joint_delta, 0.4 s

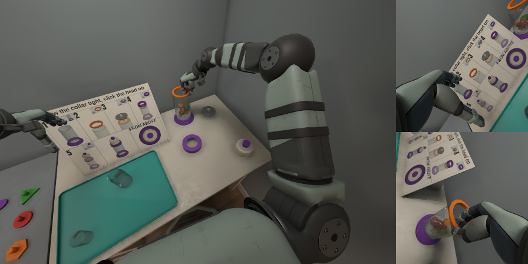R joints 129 14 11 69 -16 -37 -42, 643 -162 201, 0 0 -100, 68 73 0, 5, tips 13 29 104, 20 47 105, 6 47 106, -9 36 47. L joints 162 54 47 118 69 -11 -31, 462 280 299, 0 -1 -100, -100 0 0, 81, tips 13 10 103, 18 -89 104, 3 -89 105, -11 -90 102. Torso joints 668. Base. Head -20 54. Camera 123 -24 612, 55 -20 -81, -34 -94 0

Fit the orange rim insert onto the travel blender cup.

R491504505498493519496495t501511496i499494498m499493497r500500500 B500500500
